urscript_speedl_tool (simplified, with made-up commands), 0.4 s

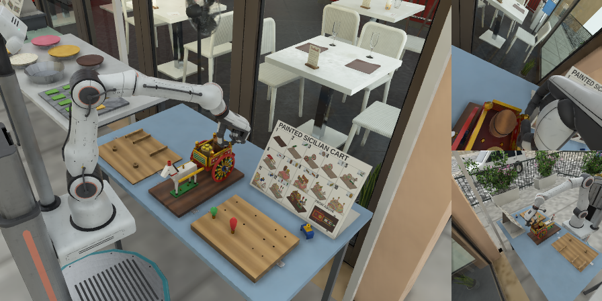R 47 903 1279, -9 100 -5, 86 10 50, 2, tips 25 50 154, 26 81 156, 9 64 89, -15 61 79, -31 59 72. Base. Camera 1048, 2 59 81, 100 -3 0

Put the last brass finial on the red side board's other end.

speedl(in_tool([0.000, 0.000, 0.000, 0.00, 0.00, 0.00]), a=5)
rq_move(243)
set_thumb([-0.003, -0.026, 0.008])
set_index([-0.003, 0.023, 0.006])
set_middle([0.000, 0.000, 0.000])
set_ring([0.000, 0.000, 0.000])
set_little([0.000, 0.000, 0.000])
set_base([0.000, 0.000, 0.000])
